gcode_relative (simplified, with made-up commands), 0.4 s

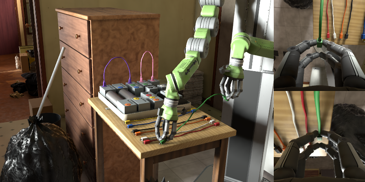R 626 -163 30, 17 -9 -98, 49 87 0, 2, tips 19 -8 146, 18 10 146, -18 5 146, -18 -5 145. L 318 12 169, 12 -7 -99, -50 -87 0, 9, tips 18 13 146, 18 -12 146, -18 -6 144, -18 6 144. Base. Camera 1674 410 636, -78 -54 -31, -56 83 0

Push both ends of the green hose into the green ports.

T1 G91 G1 X-8.4 Y-12.2 Z51.7 A1.5 B3.2 C-2.2 S0.0
T2 G91 G1 X0.3 Y0.0 Z-42.9 A2.7 B4.6 C-1.1 S0.0
